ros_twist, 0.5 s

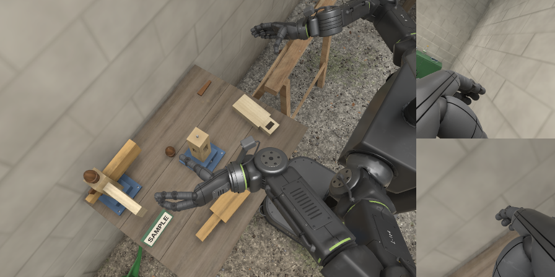R 501 -75 399, 37 88 -30, 82 -46 -33, 81, tips 13 -31 89, 18 110 90, 3 111 91, -11 111 88, -26 105 71. L 421 446 579, 97 22 -14, 18 -95 -25, 81, tips 13 10 103, 18 -89 104, 3 -90 105, -11 -90 102, -24 -88 86. Base. Camera 256 499 1147, 25 -27 -93, -82 -57 -6

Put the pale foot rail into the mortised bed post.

right_twist: {linear: {x: -0.055, y: 0.187, z: -0.246}, angular: {x: -1.17, y: -0.68, z: 1.20}}
right_gripper: {position: 0.081}
right_thumb: {thumb_x: 0.000, thumb_y: 0.000, thumb_z: 0.000}
right_index: {index_x: 0.000, index_y: 0.000, index_z: 0.000}
right_middle: {middle_x: 0.000, middle_y: 0.000, middle_z: 0.000}
right_ring: {ring_x: 0.000, ring_y: 0.000, ring_z: 0.000}
right_little: {little_x: 0.000, little_y: 0.000, little_z: 0.000}
left_twist: {linear: {x: 0.000, y: 0.001, z: 0.000}, angular: {x: 0.00, y: 0.00, z: 0.00}}
left_gripper: {position: 0.081}
left_thumb: {thumb_x: 0.000, thumb_y: 0.000, thumb_z: 0.000}
left_index: {index_x: 0.000, index_y: 0.000, index_z: 0.000}
left_middle: {middle_x: 0.000, middle_y: 0.000, middle_z: 0.000}
left_ring: {ring_x: 0.000, ring_y: 0.000, ring_z: 0.000}
left_little: {little_x: 0.000, little_y: 0.000, little_z: 0.000}
cmd_vel: {linear: {x: 0.000, y: 0.000}, angular: {z: 0.000}}
